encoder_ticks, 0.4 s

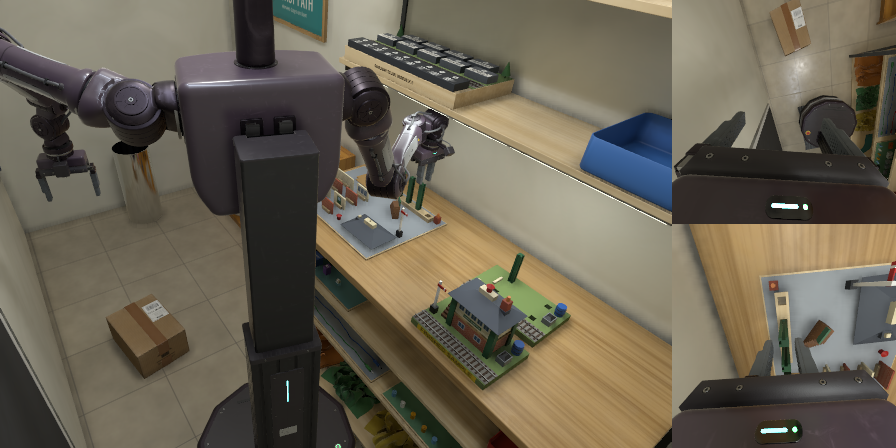R joints 13 21 37 77 42 -103 80, 376 -601 148, 0 0 -100, -30 96 0, 30. L joints -48 121 12 96 -48 16 118, 436 462 208, 0 0 -100, 0 -100 0, 110. Torso joints 895. Base. Camera -814 142 941, 76 -28 -59, -31 -95 5
2191,2290,2471,2925,2526,872,2962,30,1500,3422,2187,3135,1498,2234,3394,110,895,0,0,2048

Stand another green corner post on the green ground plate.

2196,2284,2475,2915,2525,886,2959,30,1499,3422,2188,3134,1498,2234,3394,110,895,0,0,2048
